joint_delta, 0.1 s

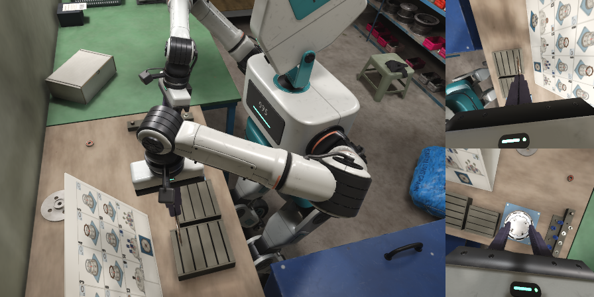R joints 138 29 -110 110 -60 79 -107, 406 -94 175, 20 1 -98, -2 -100 -2, 50. L joints 135 30 -117 76 -50 99 -58, 481 199 232, -3 -4 -100, 99 -14 -3, 1. Torso joints 278. Base. Camera 565 572 855, -31 -59 -74, -91 41 5

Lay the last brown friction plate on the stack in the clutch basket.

R538509522516468495474497 L474455512392559544520499 B500500500
